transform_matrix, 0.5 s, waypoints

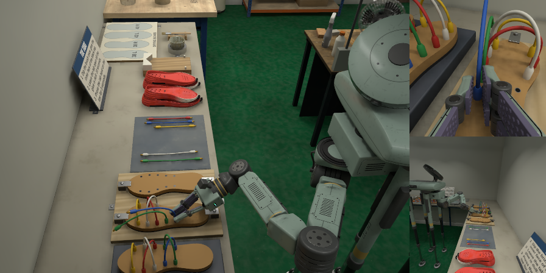R 723 42 64, 86 28 -43, 32 -95 2, 10. Base. Camera 736 752 1027, -9 -74 -66, -99 10 3
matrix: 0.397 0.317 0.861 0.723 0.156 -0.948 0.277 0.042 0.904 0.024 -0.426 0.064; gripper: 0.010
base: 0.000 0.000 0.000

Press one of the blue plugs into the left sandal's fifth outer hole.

matrix: 0.391 0.319 0.863 0.723 0.153 -0.947 0.281 0.042 0.907 0.022 -0.420 0.065; gripper: 0.000
